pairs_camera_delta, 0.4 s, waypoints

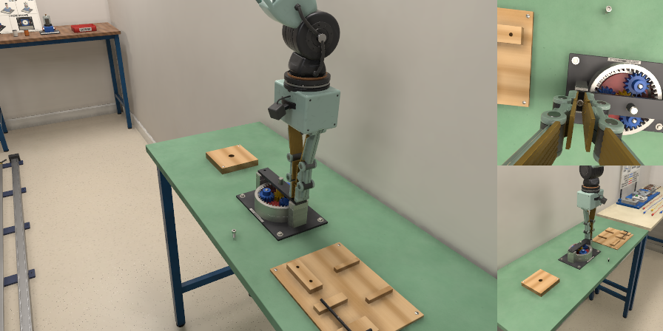R 114 54 902, 0 88 47, -45 -42 79, 9. Base. Camera 575, 0 -88 -47

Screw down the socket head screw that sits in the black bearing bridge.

position x=+0 y=-1 z=+0 rotation rx=+0.2 ry=+34.1 rz=+18.2 grip=-1 | base forward=+0 left=+1 turn_left=+0.0
